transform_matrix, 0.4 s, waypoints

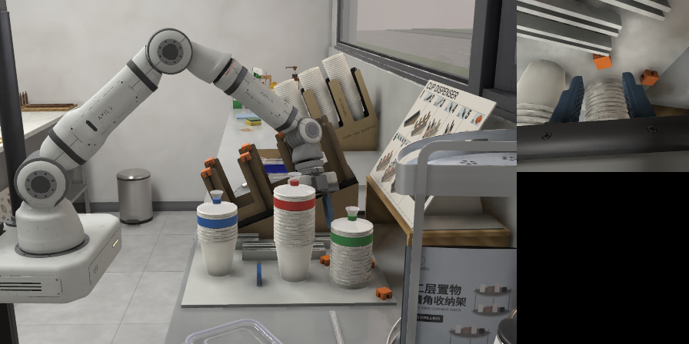R 686 58 93, 17 -37 -91, 90 43 0, 42. Camera 602 -1214 573, -5 96 -26, 100 5 -1
matrix: -0.395 0.902 0.175 0.686 0.822 0.432 -0.371 0.058 -0.410 -0.002 -0.912 0.093; gripper: 0.042

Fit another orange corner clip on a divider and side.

matrix: -0.306 0.941 0.142 0.699 0.858 0.338 -0.388 0.032 -0.413 0.003 -0.911 0.029
